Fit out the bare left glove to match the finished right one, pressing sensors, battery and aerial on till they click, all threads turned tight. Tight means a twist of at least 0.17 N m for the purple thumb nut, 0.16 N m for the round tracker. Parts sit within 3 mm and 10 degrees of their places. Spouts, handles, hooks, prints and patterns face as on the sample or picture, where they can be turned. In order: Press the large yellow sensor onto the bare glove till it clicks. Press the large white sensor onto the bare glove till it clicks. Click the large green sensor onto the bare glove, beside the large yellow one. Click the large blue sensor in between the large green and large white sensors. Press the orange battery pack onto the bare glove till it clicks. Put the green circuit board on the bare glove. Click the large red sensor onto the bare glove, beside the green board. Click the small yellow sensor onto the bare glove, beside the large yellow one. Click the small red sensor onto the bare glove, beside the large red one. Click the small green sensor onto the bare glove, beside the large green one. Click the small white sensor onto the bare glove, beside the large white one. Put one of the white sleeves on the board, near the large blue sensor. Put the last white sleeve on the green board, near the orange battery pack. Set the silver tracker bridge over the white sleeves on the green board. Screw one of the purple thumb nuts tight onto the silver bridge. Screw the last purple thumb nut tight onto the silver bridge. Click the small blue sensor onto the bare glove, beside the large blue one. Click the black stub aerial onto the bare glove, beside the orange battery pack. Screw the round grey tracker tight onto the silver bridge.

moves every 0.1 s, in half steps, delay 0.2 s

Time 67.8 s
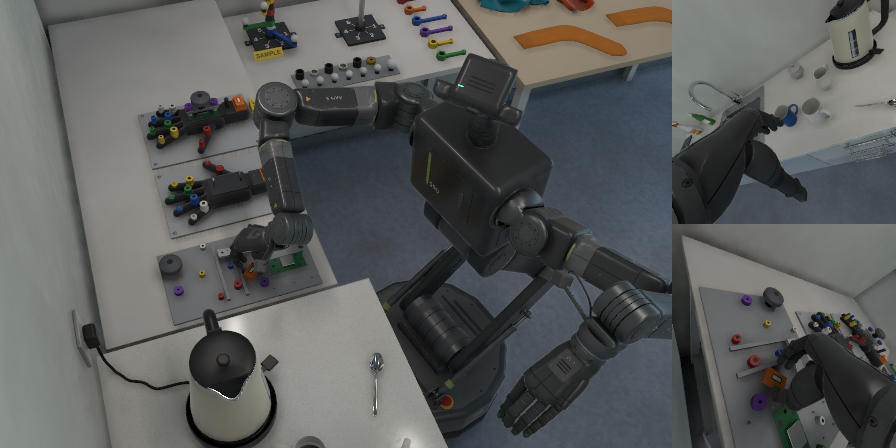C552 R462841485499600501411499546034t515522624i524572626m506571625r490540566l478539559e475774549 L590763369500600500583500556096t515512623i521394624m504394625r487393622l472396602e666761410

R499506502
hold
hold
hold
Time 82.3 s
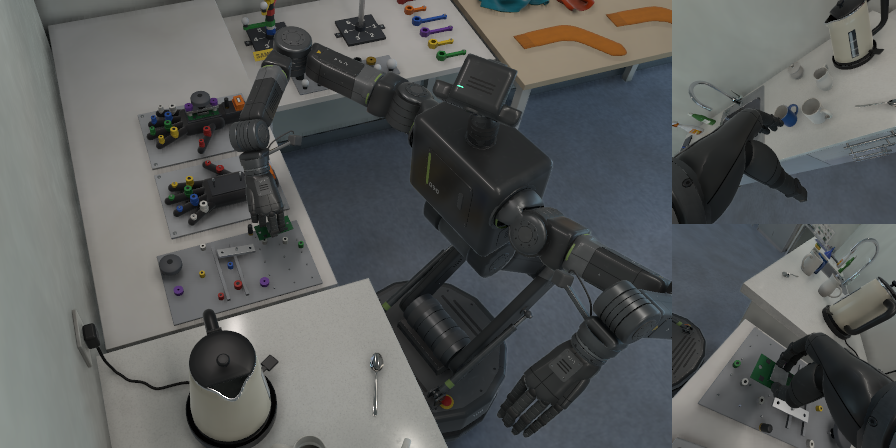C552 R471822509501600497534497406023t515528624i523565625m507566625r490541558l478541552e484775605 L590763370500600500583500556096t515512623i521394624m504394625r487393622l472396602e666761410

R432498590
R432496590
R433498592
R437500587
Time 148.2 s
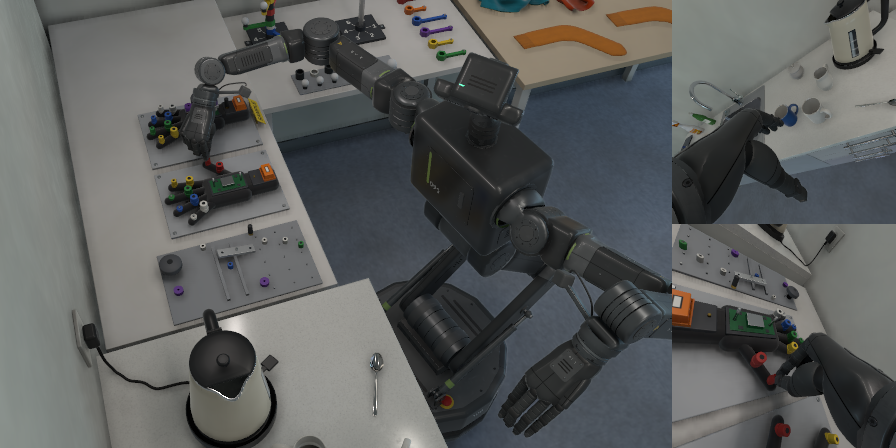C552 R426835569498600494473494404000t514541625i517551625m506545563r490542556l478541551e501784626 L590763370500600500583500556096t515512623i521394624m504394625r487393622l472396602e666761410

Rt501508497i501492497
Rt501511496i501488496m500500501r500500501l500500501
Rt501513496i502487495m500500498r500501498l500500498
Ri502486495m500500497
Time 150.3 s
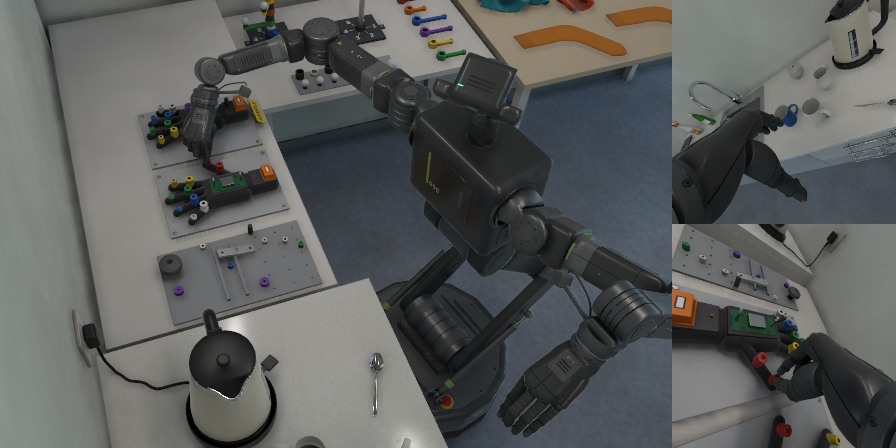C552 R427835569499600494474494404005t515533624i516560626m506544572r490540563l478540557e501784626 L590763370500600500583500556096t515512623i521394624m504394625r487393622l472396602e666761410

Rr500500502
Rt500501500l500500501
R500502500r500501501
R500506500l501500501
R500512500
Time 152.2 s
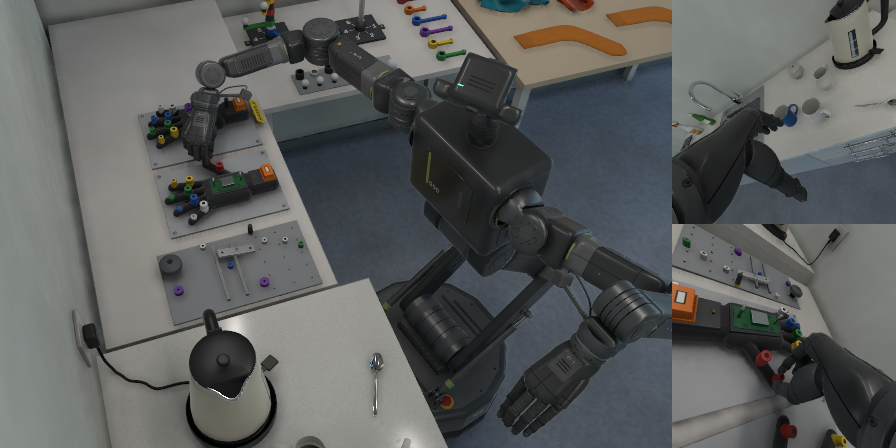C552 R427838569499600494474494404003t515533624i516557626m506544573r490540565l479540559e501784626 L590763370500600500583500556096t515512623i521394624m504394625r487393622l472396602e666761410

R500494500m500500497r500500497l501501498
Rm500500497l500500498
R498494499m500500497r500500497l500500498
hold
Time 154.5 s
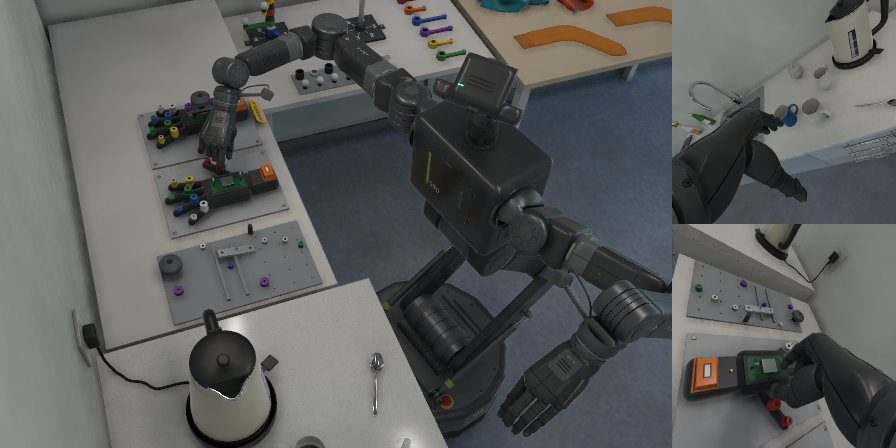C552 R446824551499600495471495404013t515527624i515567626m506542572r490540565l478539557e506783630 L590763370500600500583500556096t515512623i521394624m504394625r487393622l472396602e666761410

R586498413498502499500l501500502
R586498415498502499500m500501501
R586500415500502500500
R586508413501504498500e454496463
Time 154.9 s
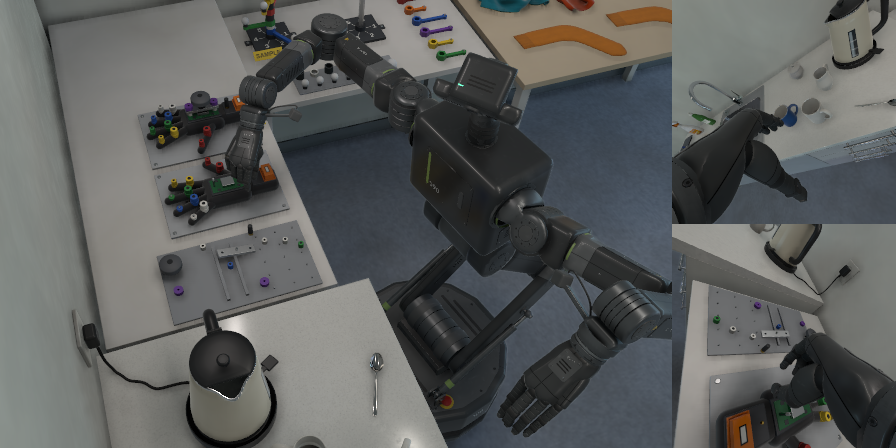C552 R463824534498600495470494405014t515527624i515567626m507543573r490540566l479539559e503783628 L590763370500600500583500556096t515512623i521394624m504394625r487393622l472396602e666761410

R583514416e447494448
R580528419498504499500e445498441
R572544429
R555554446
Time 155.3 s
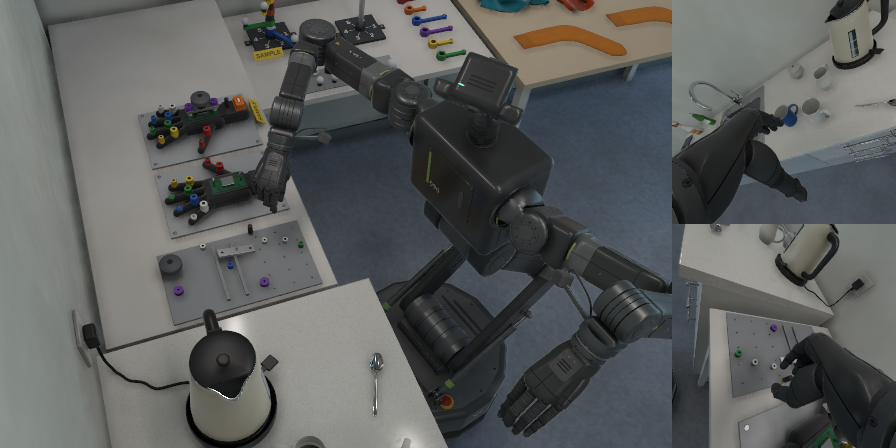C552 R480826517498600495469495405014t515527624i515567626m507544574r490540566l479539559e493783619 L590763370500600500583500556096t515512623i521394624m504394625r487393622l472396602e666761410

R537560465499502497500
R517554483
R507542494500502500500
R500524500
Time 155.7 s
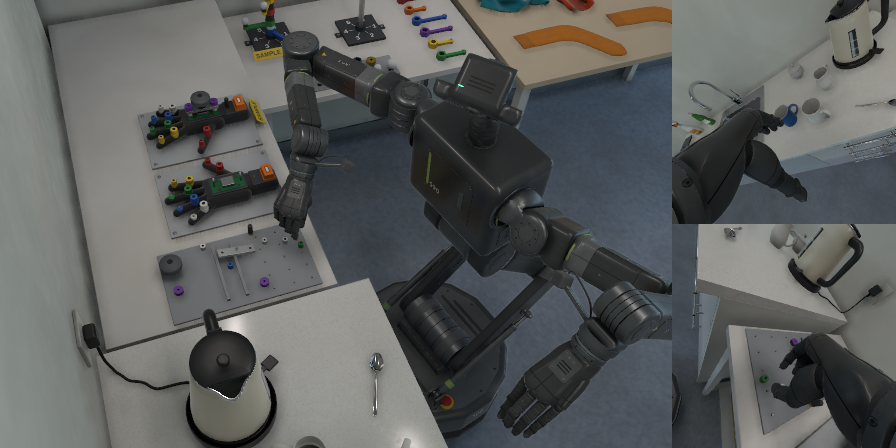C552 R491837507499600495467495406014t515527624i515567626m507544574r490540566l479539559e487786610 L590763369500600500583500556096t515512623i521394624m504394625r487393622l472396602e666761410

R499510502500502500500
hold
hold
hold
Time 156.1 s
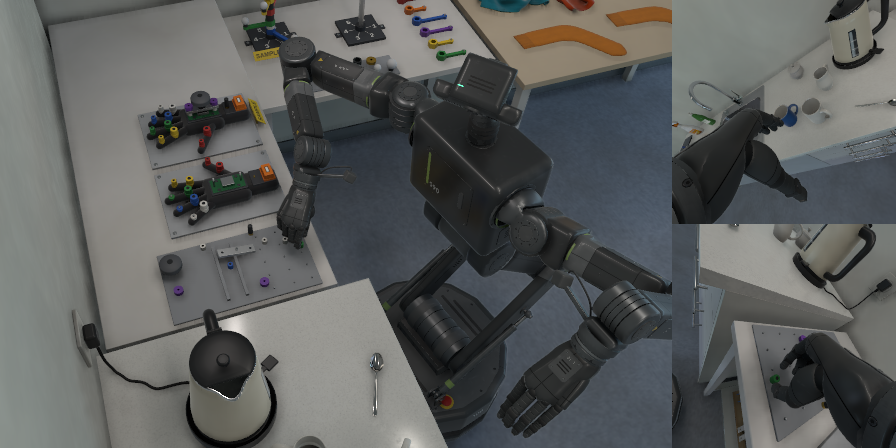C552 R491841507498600495466495406014t515527624i515567625m507544574r490540566l479539559e486788610 L590763369500600500583500556096t515512623i521394624m504394625r487393622l472396602e666761410

hold
hold
R495500502
hold
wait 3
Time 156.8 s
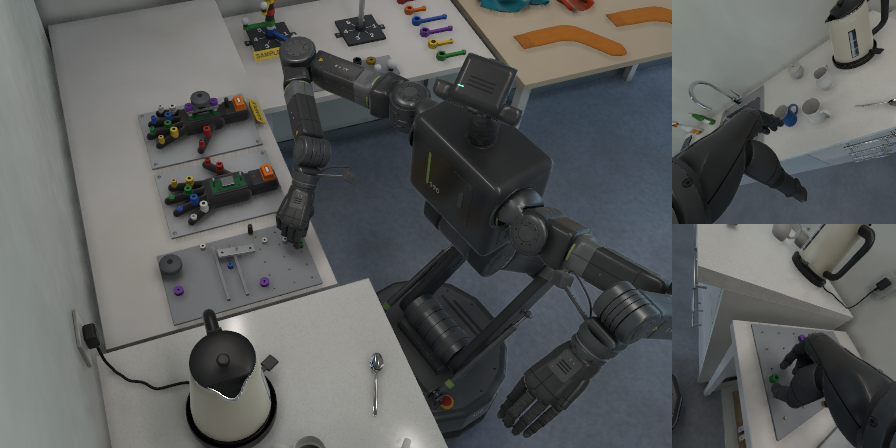C552 R491841507498600495466495406014t515527624i515567625m507544574r490540566l479539559e487788610 L590763369500600500583500556096t515512623i521394624m504394625r487393622l472396602e666761410

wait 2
R500508500
R500516500
R500518500
R500512500
R500506500
hold
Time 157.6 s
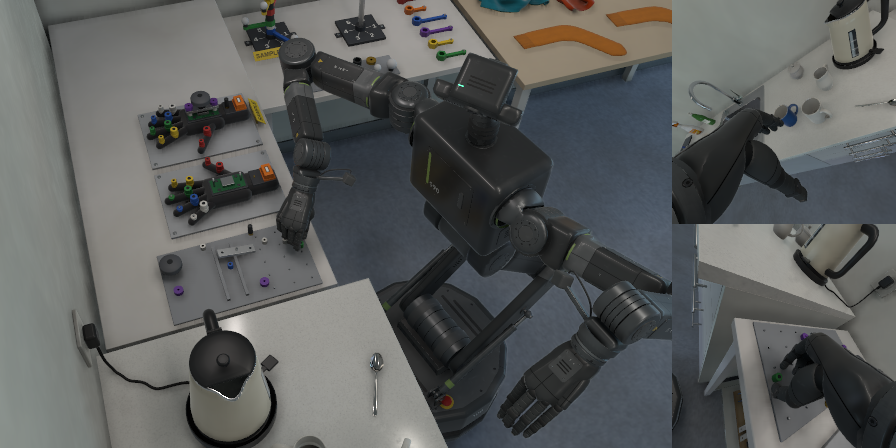C552 R491844507499600495466495406014t515527624i515567626m507544574r490540566l479539559e486789610 L590763369500600500583500556096t515512623i521394624m504394625r487393622l472396602e666761410

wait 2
Rt500505500i500495500
hold
Rt500505500i500495500
Rt500504500i500494500
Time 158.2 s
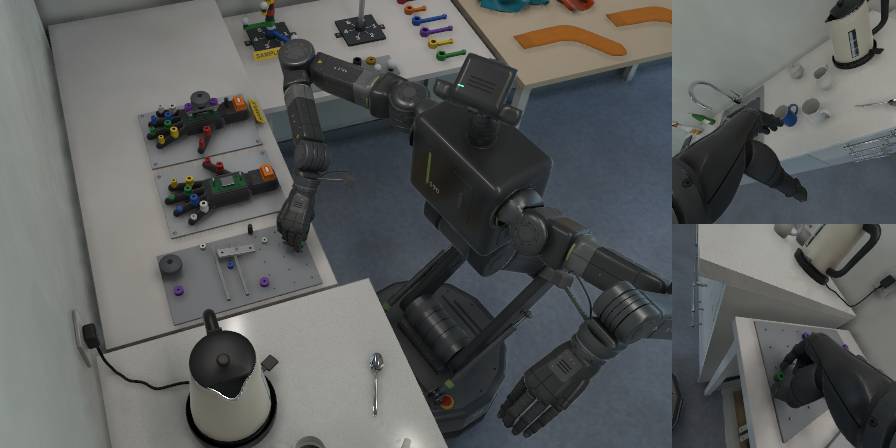C552 R491845507498600495466495406010t515529624i515564626m507544574r490540566l479539559e486789609 L590763369500600500583500556096t515512623i521394624m504394625r487393622l472396602e666761410

Rt500504500
Rt500504500i501494500
Rt500503499i501496499
Rt500507498i501492497m500500498r500501498l500500499
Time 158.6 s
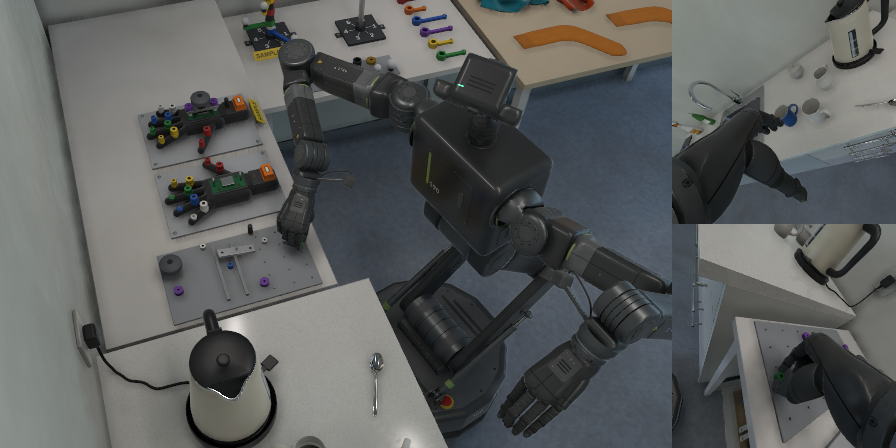C552 R491844507498600495466495406003t515533625i516559626m507544574r490540566l479539559e486789609 L590763369500600500583500556096t515512623i521394624m504394625r487393622l472396602e666761410

Rt501511496i502489495m500500497r500500497l500500497
Rt501512496m500500497r500500497
R499492502t501513496i502489496m500500497r500500497l501500497
R497480501m500500497r500500497
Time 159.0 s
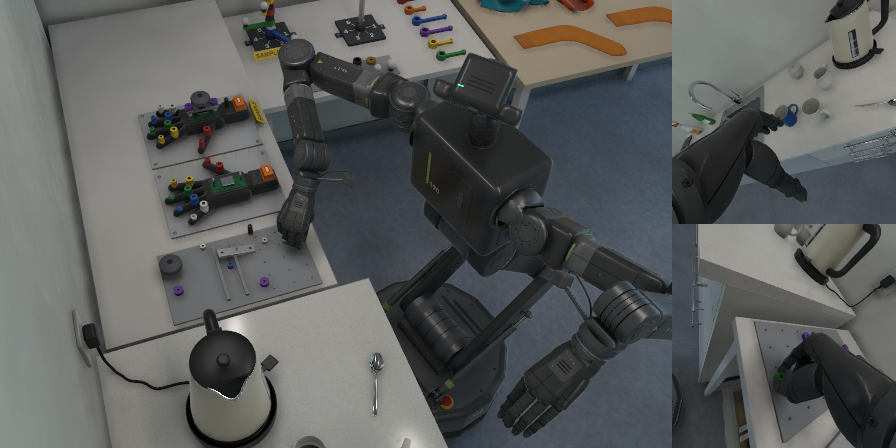C552 R491844507498600495466495406002t515534624i516557625m507544572r490540564l479540557e486789609 L590763369500600500583500556096t515512623i521394624m504394625r487393622l472396602e666761410

R487460506499498502500t501508498i501492498m500500497r500500497l501501498
R472442513t501505499i500495499m500500497r500500497l500500498
R445438522500498500500m500500497r500501498l500501498
R420448532
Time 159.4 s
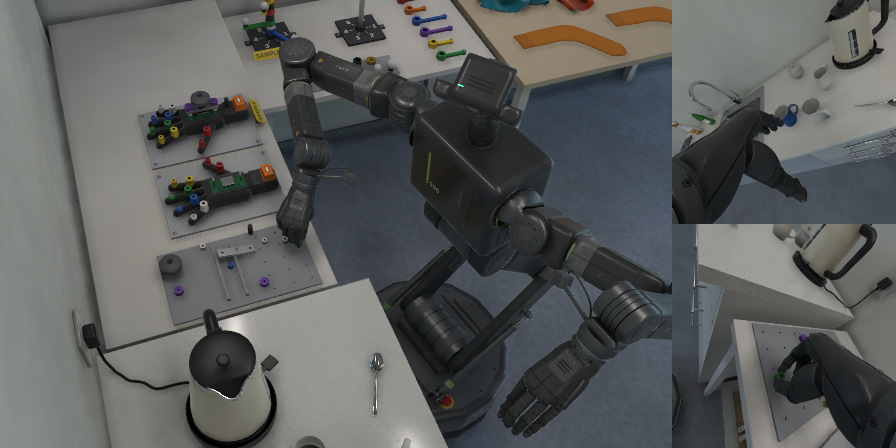C552 R490839507498600495467494406002t515534624i516558626m507544568r490540560l479540555e488786611 L590763369500600500583500556096t515512623i521394624m504394625r487393622l472396602e666761410

R400468539501498498500i501494498r500502500
R392482542500496500500
R388492541t501507498i501493498e511490515
R390498542t501509498i501492498r500501499
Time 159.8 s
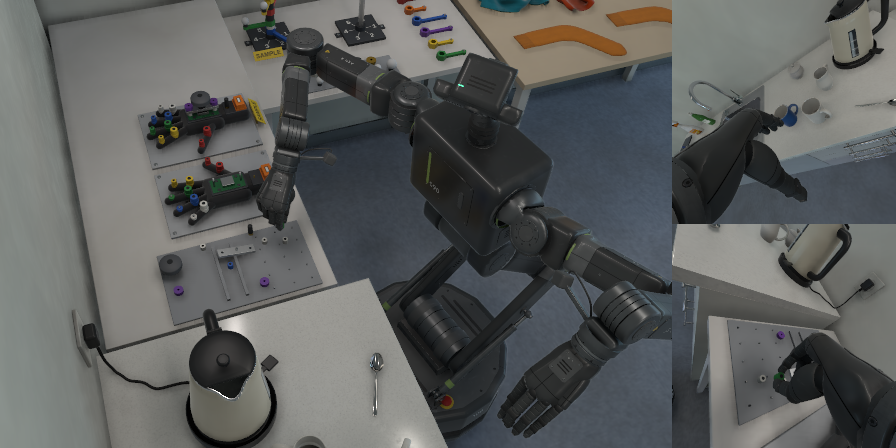C552 R474831513499600495468495405003t515534625i516558626m507544566r490541559l479541553e492784617 L590763369500600500583500556096t515512623i521394624m504394625r487393622l472396602e666761410

R387500543500498500500t501510497i501491497m500500499r500501498l500500499
R389500544502496501500t502511497i502490497m500501498
R392500542t502512496i502489496m500501498r499501498l500501499
R393500541i502488496m500500498l500501499
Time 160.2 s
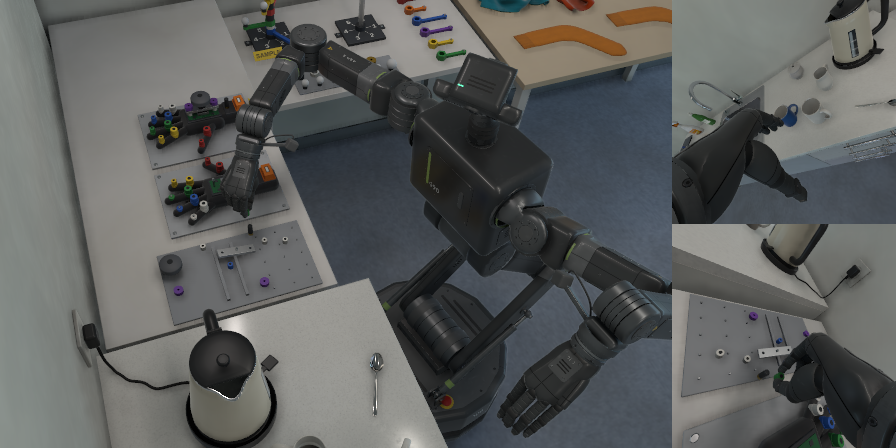C552 R452830522499600495469494405002t515534625i516558626m507544565r490543558l479541552e492783617 L590763370500600500583500556096t515512623i521394624m504394625r487393622l472396602e666761410

R390500542499498502500t501512496
R390500542r500500499
R392500542500496500500
R400500539
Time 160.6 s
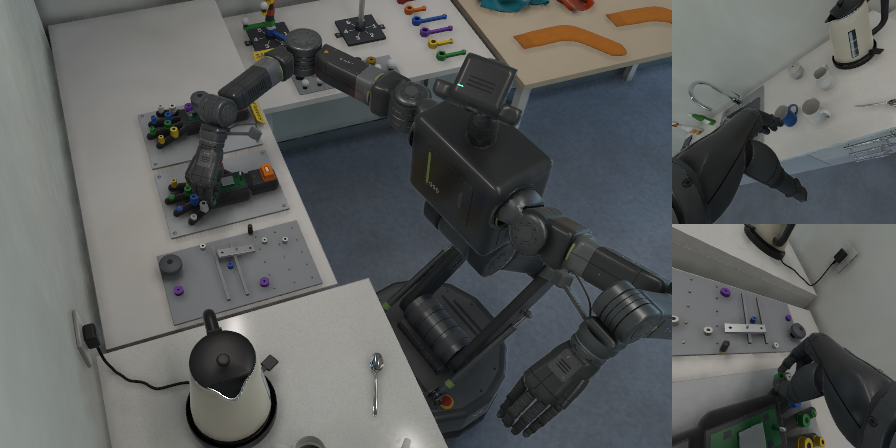C552 R430830530499600495471494404002t516535624i516558626m507545563r490543557l478542551e487784611 L590763370500600500583500556096t515512623i521394624m504394625r487393622l472396602e666761410

R413506533
R430514527501498503500e473502451
R452520520
R474520512
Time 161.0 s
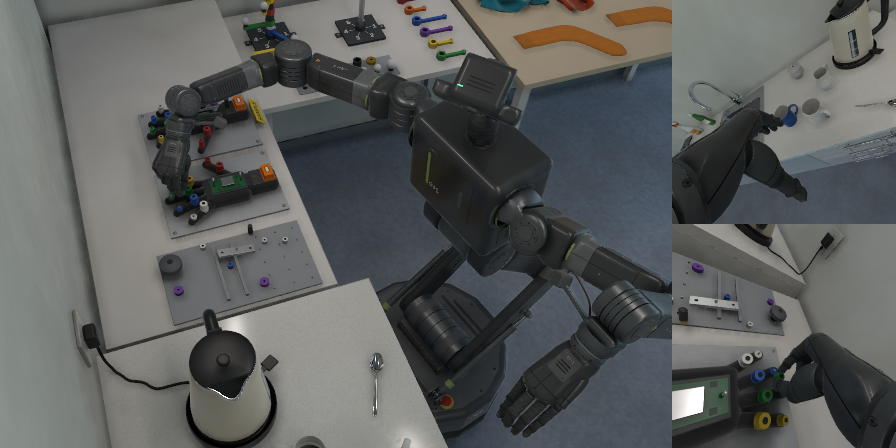C552 R412831537499600494473494404002t516535624i516558626m507545563r490543556l478542551e481786601 L590763370500600500583500556096t515512623i521394624m504394625r487393622l472396602e666761410

R492516505t501510497i502490496
R499508502t501506498i501493498
Rt500505498i500495498m500500501r500499501l500499501
Rm500500502r500499502l501499502
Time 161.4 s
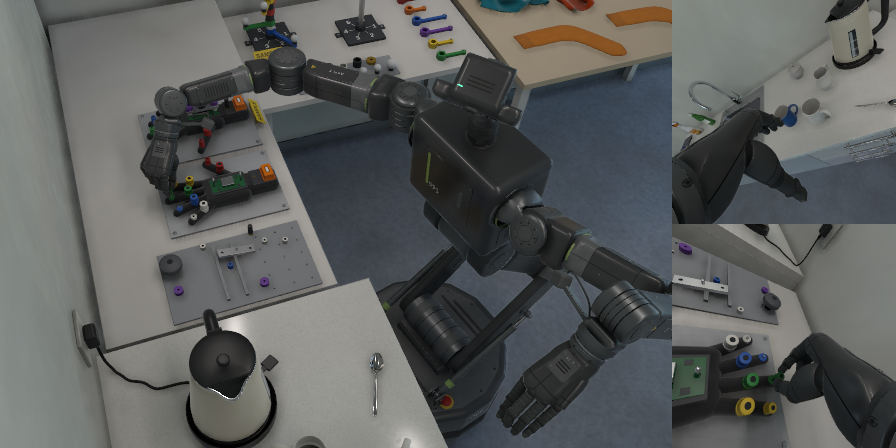C552 R407835539498600495474495404002t516534624i516558626m507545563r490543556l478542551e480787598 L590763369500600500583500556096t515512623i521394624m504394625r487393622l472396602e666761410

Rm500500503r500499502
R500498500500498500500r500500502
hold
hold
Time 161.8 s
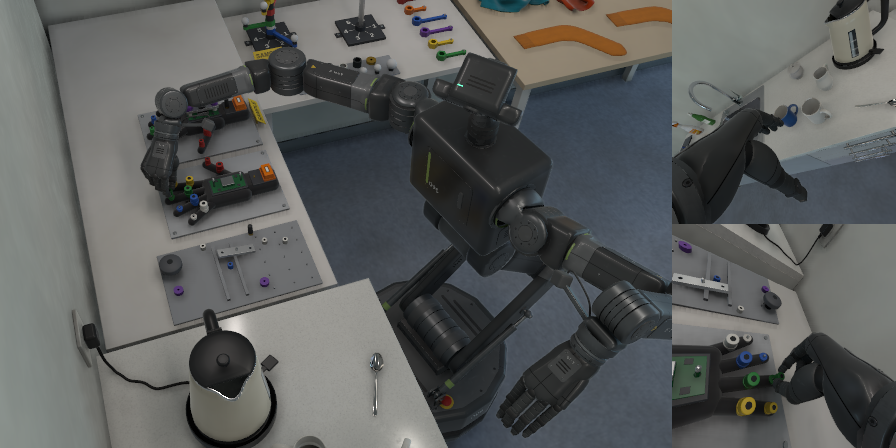C552 R407835539498600495474495404003t515534624i516558625m507545565r490542558l479541553e480787598 L590763370500600500583500556096t515512623i521394624m504394625r487393622l472396602e666761410

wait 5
R504498501
hold
hold
hold
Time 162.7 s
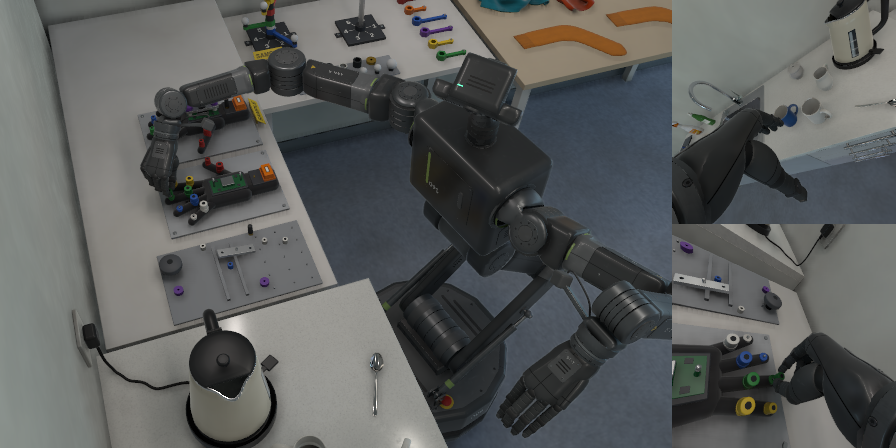C552 R407835539498600495475495403003t515534624i516558625m507545566r490542559l479541553e480787598 L590763369500600500583500556096t515512623i521394624m504394625r487393622l472396602e666761410

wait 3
R502504501
R503510499
R503514499
R500510500
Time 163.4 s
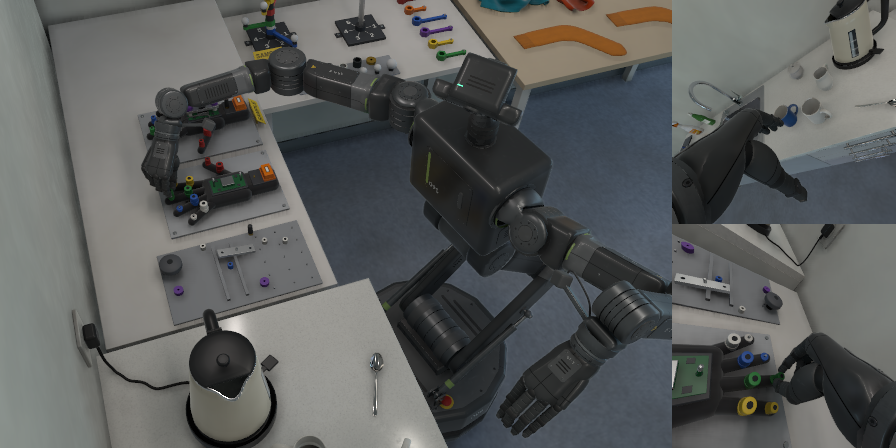C552 R408836539498600495475495403003t515534624i516558625m507545566r490542559l479541553e480787599 L590763370500600500583500556096t515512623i521394624m504394625r487393622l472396602e666761410

R500506500
hold
hold
hold
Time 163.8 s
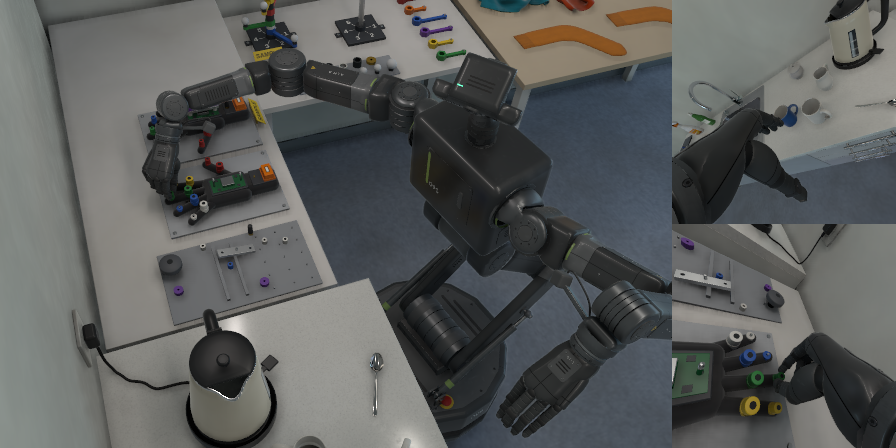C552 R407837539498600495475495403003t515534624i516558625m507545566r490542559l479541553e480788598 L590763370500600500583500556096t515512623i521394624m504394625r487393622l472396602e666761410

hold
R500502500
hold
Rt501507498i501493498
Rt502508498i501492498r500500499
Rt502509498i502491497m500500499r500500498l500500499
Rt502510498i502490497m500500498r500501498
Rt501505499i501495499m500500499r500500499
R502500501t500500499i499500500m500500501r500500501l500500501
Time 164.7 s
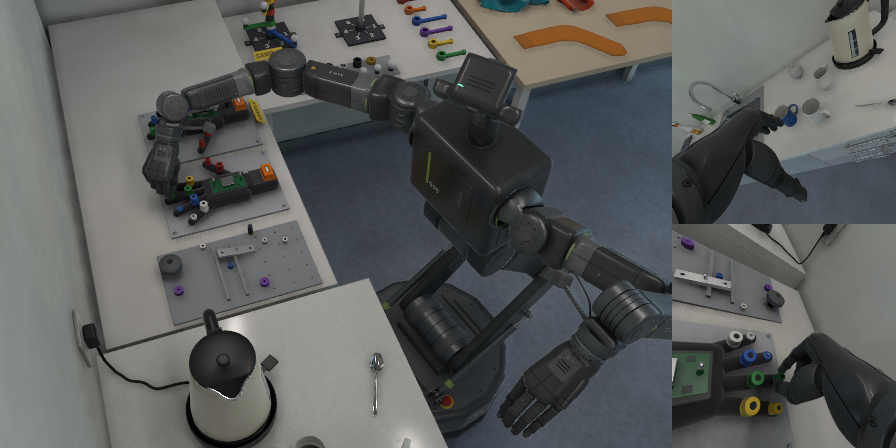C552 R407838539498600495475495403002t516534624i516558625m507545566r490542558l478541553e480788598 L590763370500600500583500556096t515512623i521394624m504394625r487393622l472396602e666761410

R502498501t499499500i499501500
R499494502t500498500i500502500r500500501
R497490501t500498500i500502500
R496484500t500497500i499503500
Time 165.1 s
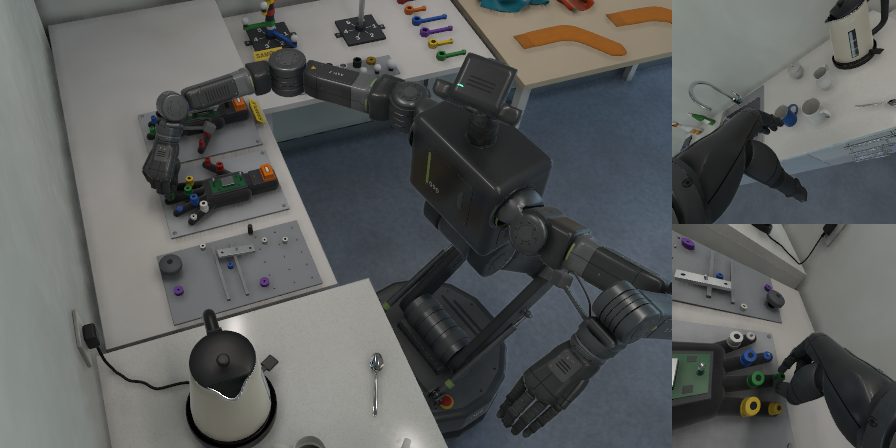C552 R408837539498600495475495403005t515532624i516559626m507545566r490542559l478541553e480788598 L590763370500600500583500556096t515512623i521394624m504394625r487393622l472396602e666761410

R498484499t500498500i499504500m500500502r500499502l501500501
Rm500498504r500500502l501498503
Rm499499505r500500502l500499504
R499498502m499500505r500500502l500499504
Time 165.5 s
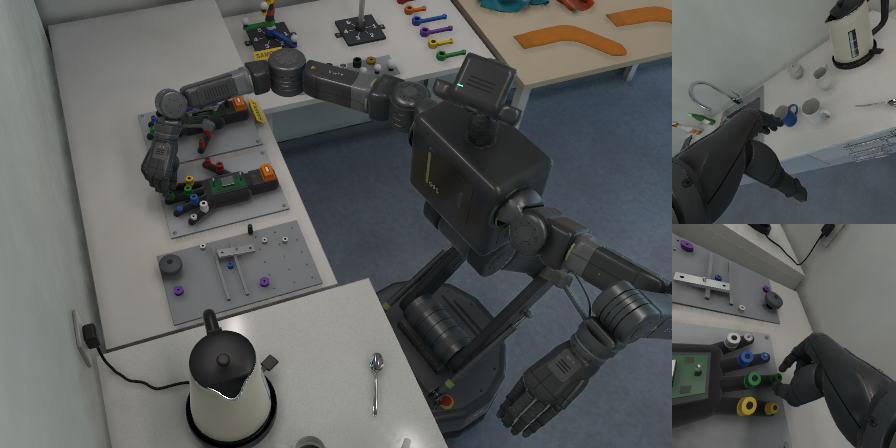C552 R407835539498600495475495403009t515530624i515563626m507545567r490542560l479541554e480787598 L590763369500600500583500556096t515512623i521394624m504394625r487393622l472396602e666761410

Rm500500502r500500502l500500502
Rt500502500i501495499m500500503r500498505l501500502
Rt500504500i501493500
Rt500504500
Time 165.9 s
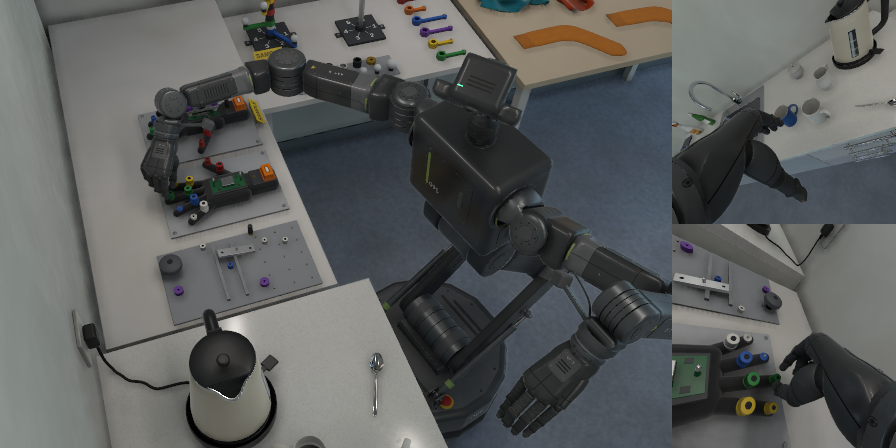C552 R407835539498600495475495403009t515530624i515564626m506543572r490542563l478539558e480787598 L590763370500600500583500556096t515512623i521394624m504394625r487393622l472396602e666761410

Rt500504500i500495500
Rt500504500i501494500
Rt500504500i501494500
Rt500504500i501495499
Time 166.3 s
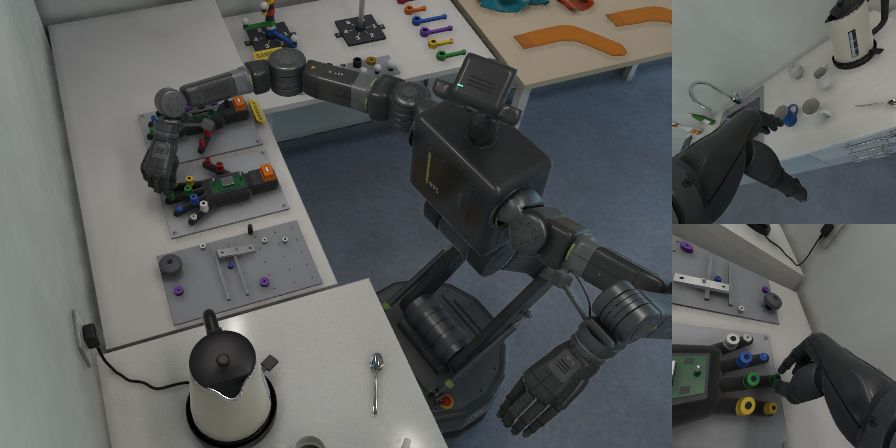C552 R407835539498600495475495403000t515535624i516556626m506543574r490540566l479539559e480787598 L590763370500600500583500556096t515512623i521394624m504394625r487393622l472396602e666761410

Rt500504500i500498499
Rt500505500
Rt500506500
Rt500502499i500499500
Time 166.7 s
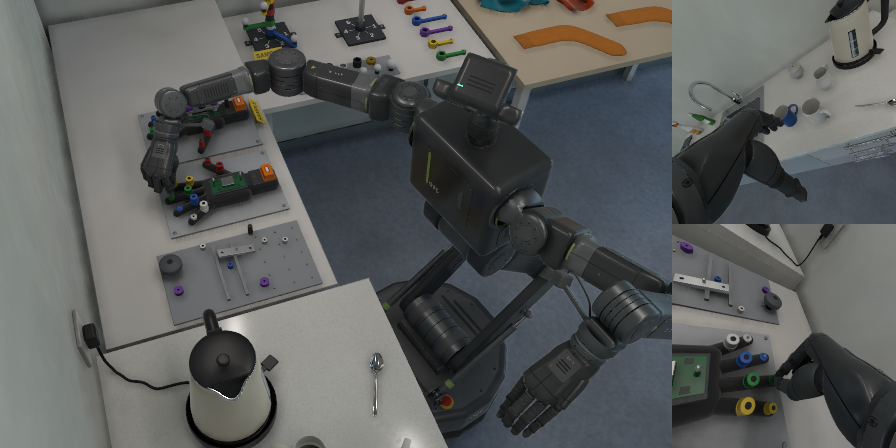C552 R407835539498600495475495403000t515538625i517550625m506543574r490540566l479539559e480787598 L590763370500600500583500556096t515512623i521394624m504394625r487393622l472396602e666761410

Ri500500501
Rt501505498i501496499m500500499r500500499
Rt501514495i502488495m500500497r500500497l500500497
hold
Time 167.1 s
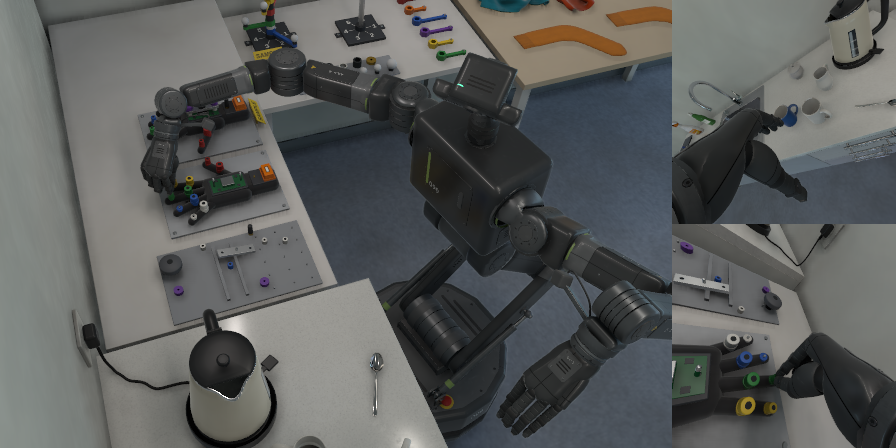C552 R407835539498600495475495403000t515538625i517551625m506543574r490540566l479539559e480787598 L590763370500600500583500556096t515512623i521394624m504394625r487393622l472396602e666761410

R500508500t501510497i502488495m500500497r500500497
R500516500t502507498i502490496m500500497r500500497l501500498
R501524503m500500497r500500497l500501498
R501534503i501493498m500500497r500501498
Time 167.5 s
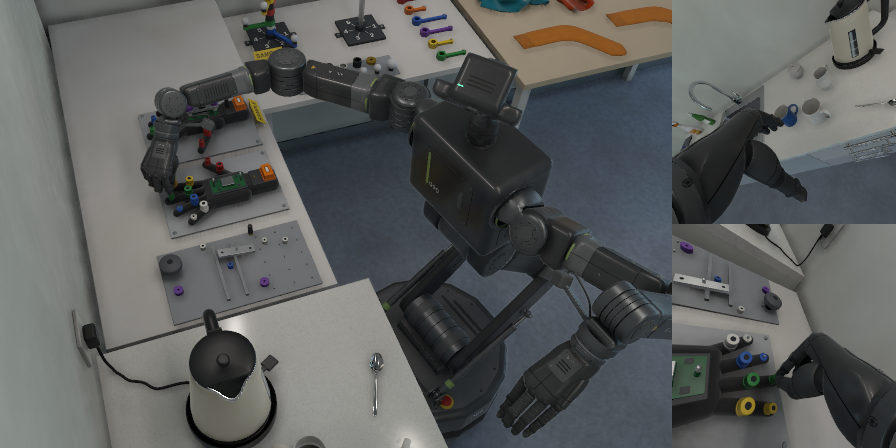C552 R407835538498600495475494403000t514540624i517550625m506544571r490540563l479539556e480787598 L590763369500600500583500556096t515512623i521394624m504394625r487393622l472396602e666761410

R499540502t502509497i502489496m500500497r500501498l500501498
R500544500t502510497i502487495
R498544499t502510497i502486494m500501498r499501498l500501498
R498546499t502511497i502485494m500501498
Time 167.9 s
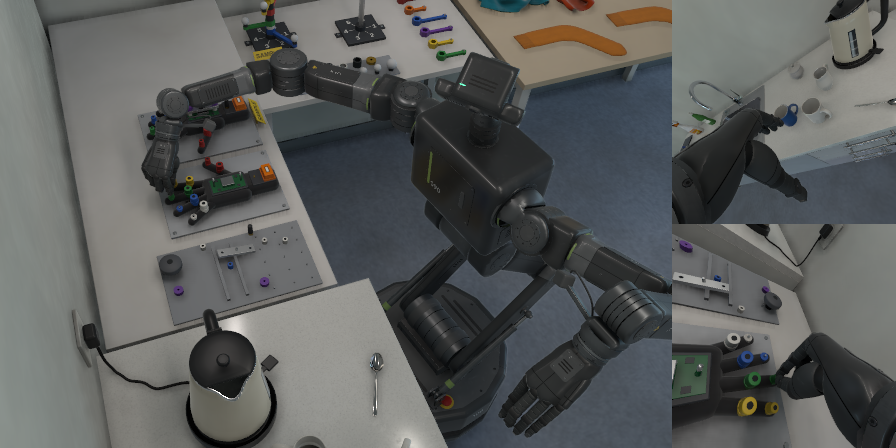C552 R407835539497600494474493404000t514541624i518550625m506544567r490540560l479541554e480788598 L591763370500600500583500556096t515512623i521394624m504394625r487393622l472396602e666761410

Rm500501498r500501498l500501498
R497544501m500500498r500501498
R500534500m500500498
R500524500r500501499
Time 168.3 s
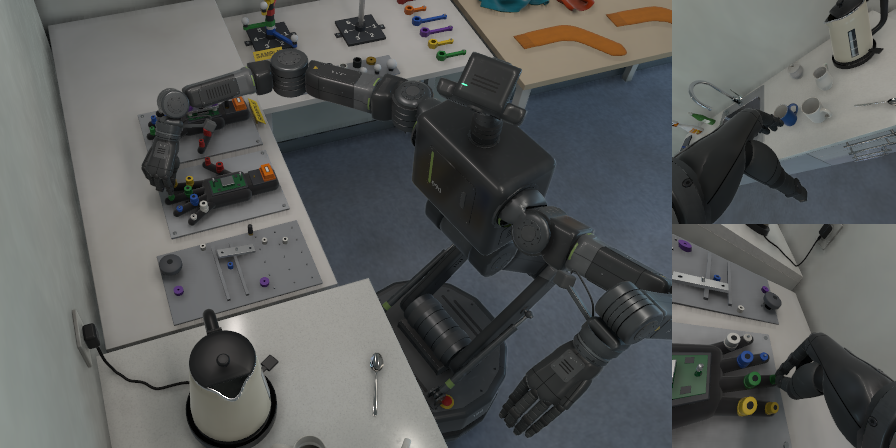C552 R407835539497600494474493404000t514541624i519549625m506545564r490541558l478542552e480788597 L591763370500600500583500555096t515512623i521394624m504394625r487393622l472396602e665761410

R500512500r500501499
R500504500
R500502500t501505499i498497499m500500501r500500501l500499501
Rt501504499i498499500m500499504r500499503l501499503
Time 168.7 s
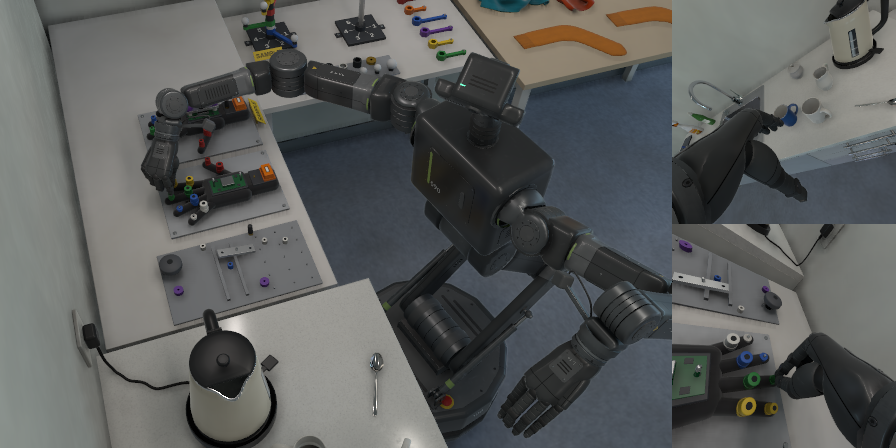C552 R407835538498600495475495403000t514540624i519548625m506545563r490543556l478542551e480788598 L590763369500600500583500556096t515512623i521394624m504394625r487393622l472396602e666761410

Rm500499506r500499505l501498504
Rt502507498i501494498r500499504
Ri501495498
R499502502t502505498i501497499m500500501l500500501
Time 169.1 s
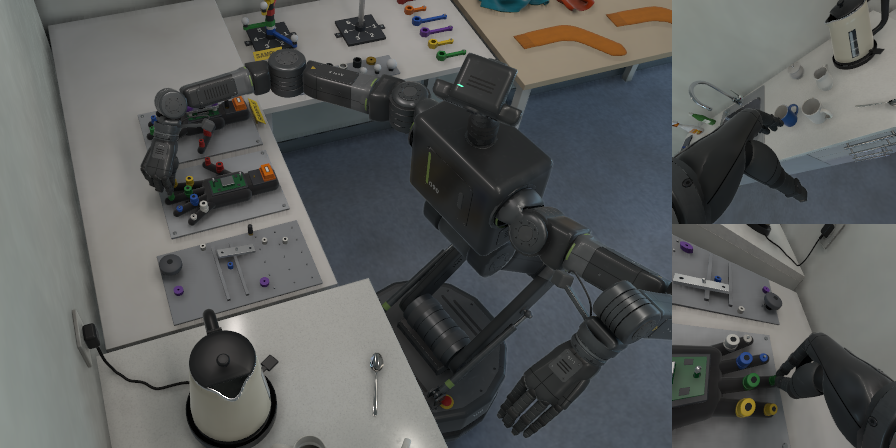C552 R407835538498600495475495403000t514539625i517550625m506544568r490541560l479540555e480788598 L590763369500600500583500556096t515512623i521394624m504394625r487393622l472396602e666761410

Rt501499499i499504500m500500503r500500502l500500502
Rt501492500i498512501m500500505r500499503l500500503
Rt501491500i497516501r500499503l500500502
Rt501491500i498513499r500500502l500500502
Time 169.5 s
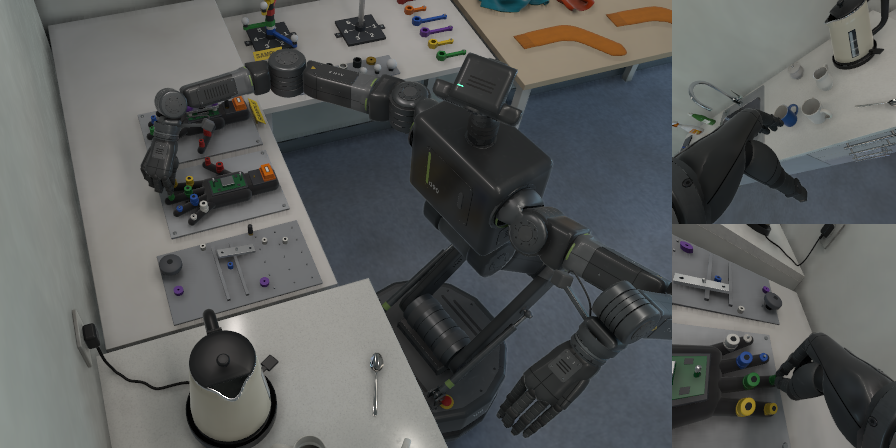C552 R407835539498600495475495403000t514537624i517552626m506544572r490541563l479540557e480788598 L590763369500600500583500556096t515512623i521394624m504394625r487393622l472396602e666761410

Rt500496500m500500501r500500502
Ri500502500
hold
R502500501
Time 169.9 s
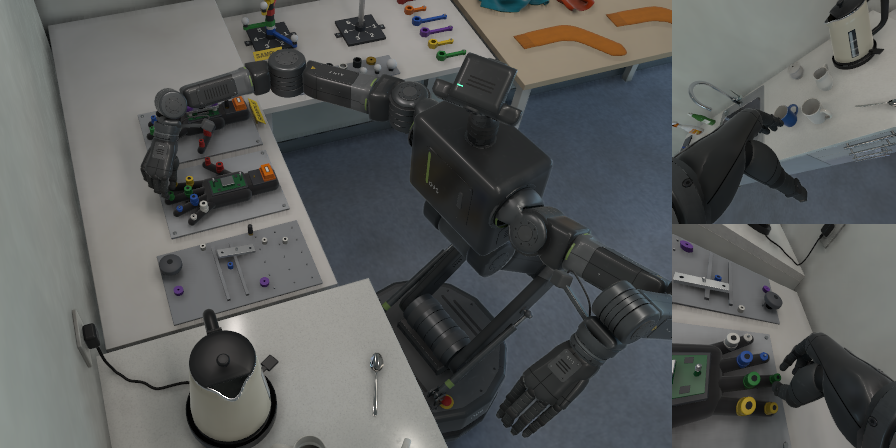C552 R407835539498600495475495403010t515529624i515565626m506544574r490540566l478540559e480788598 L590763370500600500583500556096t515512623i521394624m504394625r487393622l472396602e666761410

R502504501
R502510501
R502512501
R501510498
R500504500
Re500494500
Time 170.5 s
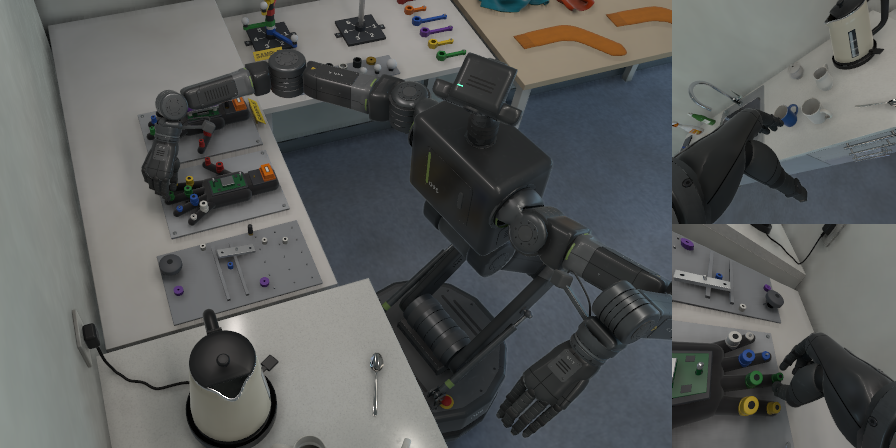C552 R407837539499600495475495403010t515529624i515565626m506544574r490540566l478540559e480789598 L590763370500600500583500556096t515512623i521394624m504394625r487393622l472396602e666761410

hold
hold
hold
Rt500503500i500497500
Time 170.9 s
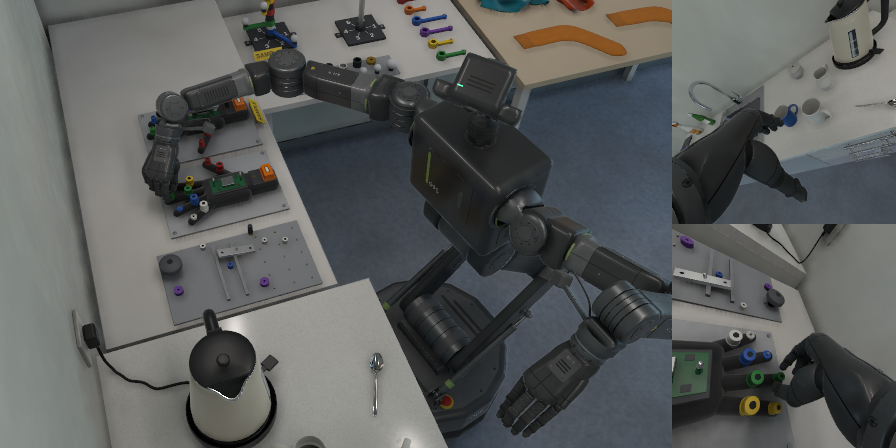C552 R407838539498600495475495403010t515529624i515565626m506544574r490540566l478540559e480788598 L590763370500600500583500556096t515512623i521394624m504394625r487393622l472396602e666761410

Rt500505500i500494500
hold
Rt500504500i501494500
Rt500499500i501494500
Rt500502499i500497499
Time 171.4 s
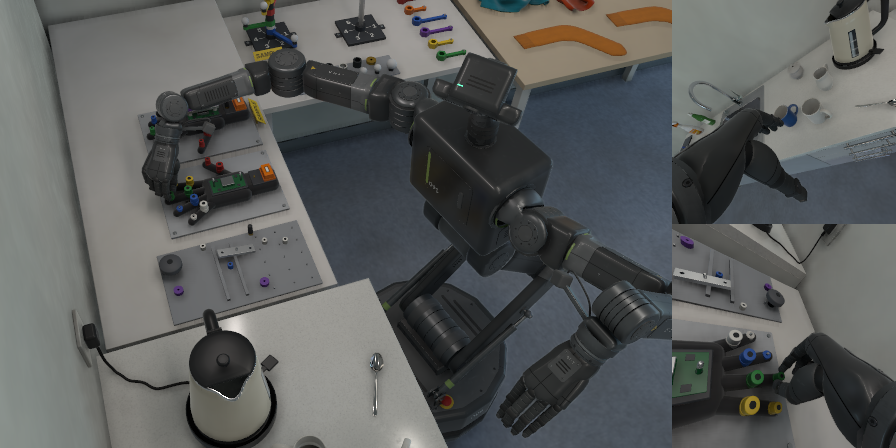C552 R407838539498600495475495403004t515533625i516559626m506544574r490540566l478540559e480788598 L590763370500600500583500556096t515512623i521394624m504394625r487393622l472396602e666761410

Rt501507498i501493497m500500499r500500499l501500499
Rt502512497i502490496m500500497r500500497l500500497
Rt502512496i502489496l501500497
R502496501t501512496m500500497r500500497
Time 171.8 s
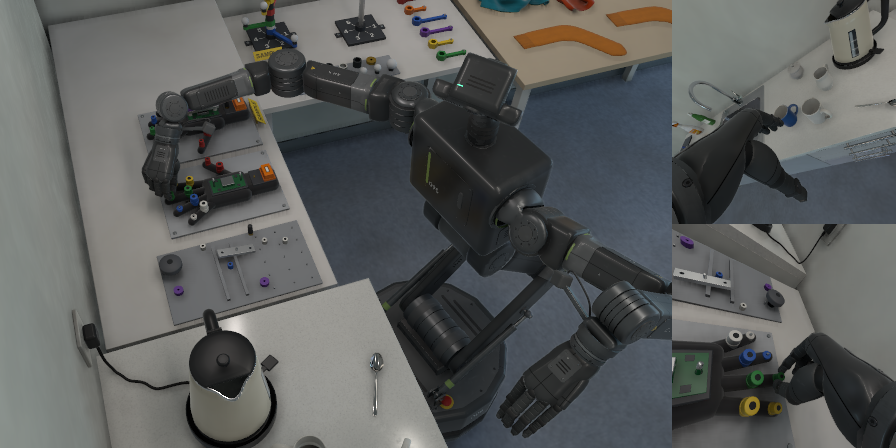C552 R407838539498600495475495403002t515533624i516557625m506544573r490540565l479540558e480788598 L590763369500600500583500556096t515512623i521394624m504394625r487393622l472396602e666761410

R500494500m500500497r500500497l501501498
R500492500t501511497m500500497l500500498
Rm500500497r500500497l500500498
hold
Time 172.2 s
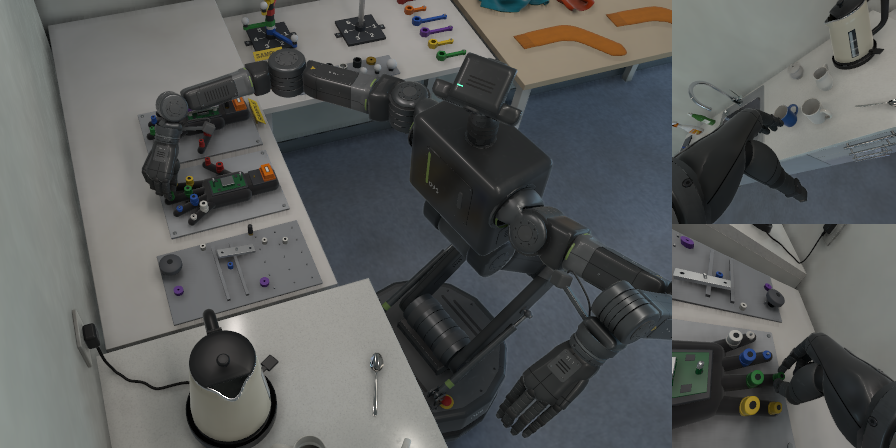C552 R407838539499600495475495403002t515534624i516557625m506544569r491540561l479540555e480788598 L590763370500600500583500556096t515512623i521394624m504394625r487393622l472396602e666761410

Rm500500497r500501497l500501498
hold
Rm500500497l500501498
Rm500500497r499501498
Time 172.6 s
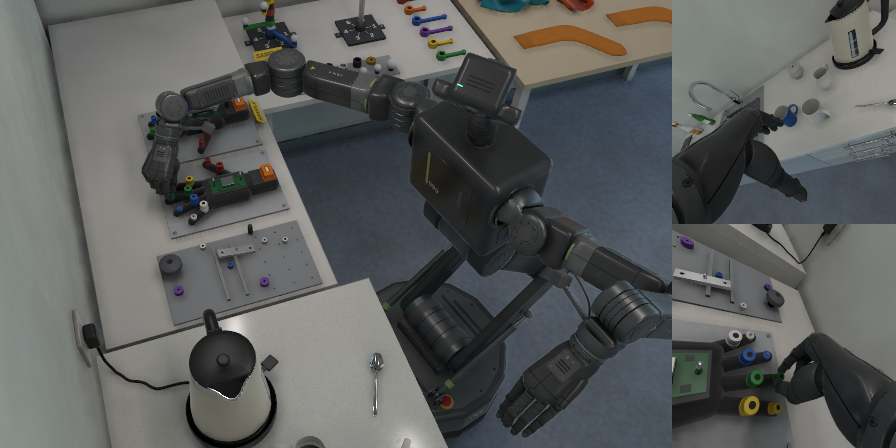C552 R407838539499600495475495403002t515534624i516557625m507544566r491541558l479541553e480788598 L590763370500600500583500556096t515512623i521394624m504394625r487393622l472396602e666761410

R502496501t501506498i501494498m500500499r500500499
R502500501t499500500i500500501m500500502r500500501l500500501
Rt500499500i500501500m500500502
Rt500499500i500501500r500500501
R502492501t500498500i500502499
